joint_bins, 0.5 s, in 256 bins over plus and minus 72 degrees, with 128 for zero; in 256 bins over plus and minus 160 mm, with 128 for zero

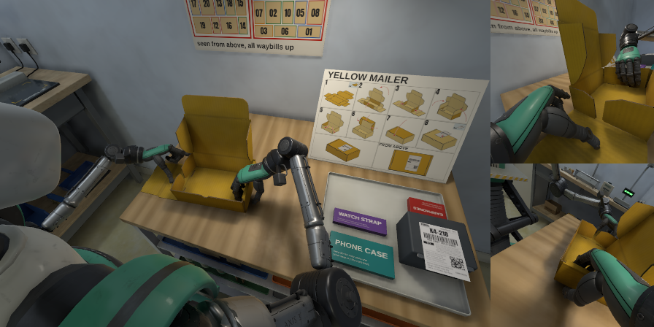R joints 47 38 -32 91 93 -97 -57, 449 -146 808, -24 7 -97, -11 99 10, 29, tips 15 25 124, 21 69 126, 4 69 126, -12 69 122, -28 71 109. L joints 16 30 -5 103 85 -58 -23, 510 132 803, -1 -67 -74, -81 44 -39, 69, tips 37 9 122, 15 -106 124, 6 -44 74, -10 -40 66, -21 -39 59. Torso joints 189. Base. Camera 102 -326 1392, 61 30 -73, 35 -93 -9

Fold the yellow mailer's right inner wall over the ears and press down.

127 135 121 152 102 137 139 75 128 128 128 128 128 128 127 128 127 128 128 128 128 128 128 128 128 128 128 128 128 128 194 126 127 128 128 128 128 128 128 128 128 128 128 128 128 128 128 128 128 128
